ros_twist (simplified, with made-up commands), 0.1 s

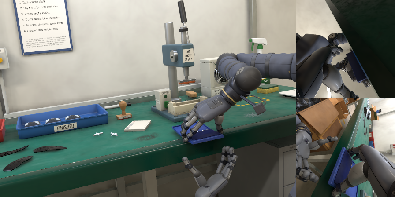R 420 -4 761, 37 -34 -87, 72 69 3, 96, tips 15 -15 121, 20 110 123, 4 108 125, -12 102 122, -28 100 105. L 403 41 719, 21 -19 96, 69 72 0, 96, tips 15 24 116, 21 -118 117, 4 -118 118, -13 -119 114, -29 -115 94. Camera 174 891 1076, 42 -89 -20, -91 -41 -9

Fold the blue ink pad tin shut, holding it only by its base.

right_twist: {linear: {x: -0.029, y: -0.009, z: 0.002}, angular: {x: 0.00, y: 0.00, z: 0.00}}
right_gripper: {position: 0.094}
right_thumb: {thumb_x: 0.000, thumb_y: 0.000, thumb_z: 0.000}
right_index: {index_x: 0.000, index_y: 0.000, index_z: 0.000}
right_middle: {middle_x: 0.000, middle_y: 0.000, middle_z: 0.000}
right_ring: {ring_x: 0.000, ring_y: 0.000, ring_z: 0.000}
right_little: {little_x: 0.000, little_y: 0.000, little_z: 0.000}
left_twist: {linear: {x: -0.032, y: -0.077, z: 0.003}, angular: {x: -0.20, y: -0.29, z: -0.02}}
left_gripper: {position: 0.096}
left_thumb: {thumb_x: 0.000, thumb_y: 0.000, thumb_z: 0.000}
left_index: {index_x: 0.000, index_y: 0.000, index_z: 0.000}
left_middle: {middle_x: 0.000, middle_y: 0.000, middle_z: 0.000}
left_ring: {ring_x: 0.000, ring_y: 0.000, ring_z: 0.000}
left_little: {little_x: 0.000, little_y: 0.000, little_z: 0.000}
